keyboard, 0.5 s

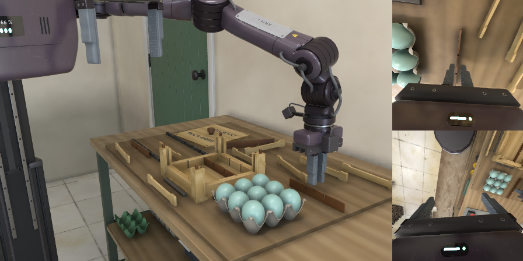R -106 35 565, 0 100 -1, 65 1 76, 110. L 268 351 784, 1 100 -1, 87 0 50, 14. Base. Camera 416, -1 28 96, 100 3 0

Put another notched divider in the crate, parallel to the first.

L> f24 s1
